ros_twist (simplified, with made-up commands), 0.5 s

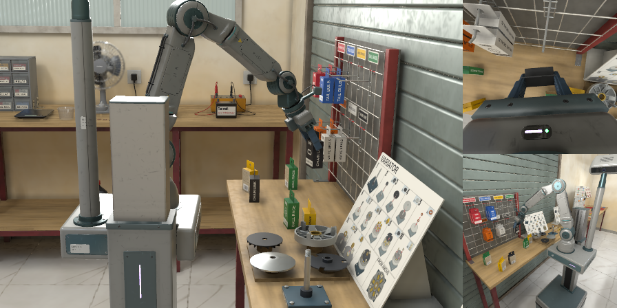R 248 -476 252, 15 -49 -86, -96 -29 0, 53. Base. Camera -1588 -234 674, 97 1 -24, 1 -100 1

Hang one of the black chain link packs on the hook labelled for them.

twist: {linear: {x: 0.000, y: -0.051, z: 0.008}, angular: {x: -0.01, y: -0.01, z: -0.34}}
gripper: {position: 0.050}
cmd_vel: {linear: {x: 0.000, y: 0.000}, angular: {z: 0.000}}
